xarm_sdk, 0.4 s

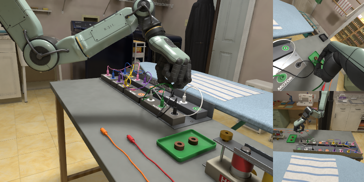R 608 -291 137, -5 -4 -100, 32 -95 2, 0, tips 22 41 128, 25 66 131, 8 55 75, -14 52 67. Base. Camera 183 -773 329, 50 81 -31, 86 -50 6
arm.set_servo_cartesian([608.0, -291.1, 137.5, 178.9, 3.4, 18.9])
arm.set_gripper_position(0)
arm.move_thumb(22.2, 41.4, 128.1)
arm.move_index(24.7, 65.7, 130.7)
arm.move_middle(8.2, 54.6, 75.1)
arm.move_ring(-14.2, 52.3, 67.4)
base.move(0.0, 0.0, 0.0)

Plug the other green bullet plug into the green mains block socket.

arm.set_servo_cartesian([644.2, -289.4, 147.9, 178.1, 15.2, 54.9])
arm.move_thumb(24.3, 58.3, 119.2)
arm.move_index(28.7, 49.6, 119.7)
arm.move_middle(8.2, 54.7, 75.0)
arm.move_ring(-14.2, 52.2, 67.4)
